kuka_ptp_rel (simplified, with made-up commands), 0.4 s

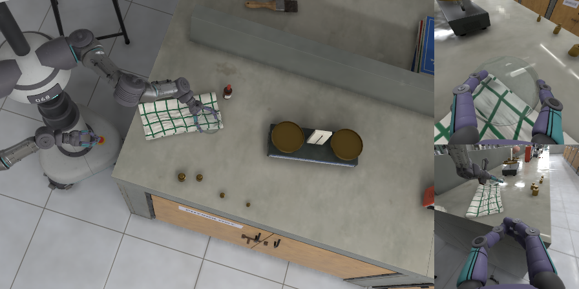R joints 65 31 97 125 26 34 -46, 300 88 965, 36 88 -31, 93 -37 1, 0, tips 0 -2 96, 8 1 97, -8 2 96. L joints 101 10 -53 93 152 -60 -35, 401 478 902, 81 31 -50, 32 -94 -8, 71, tips 0 44 97, 8 -29 99, -8 -48 96. Torso joints 309. Camera 897 75 2622, -22 22 -95, 47 88 9

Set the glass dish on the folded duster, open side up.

R: PTP_REL {A1 -0.06, A2 -0.02, A3 -0.02, A4 -0.05, A5 -0.06, A6 -0.03, A7 -0.01}
L: PTP_REL {A1 1.05, A2 -4.81, A3 0.53, A4 22.13, A5 2.40, A6 -19.30, A7 -9.93}
L: GRIP(52.9)
L: SET_thumb({thumb_x 0.0, thumb_y -3.1, thumb_z -1.2})
L: SET_index({index_x 0.0, index_y 3.6, index_z -0.6})
L: SET_middle({middle_x 0.0, middle_y 4.9, middle_z -1.0})
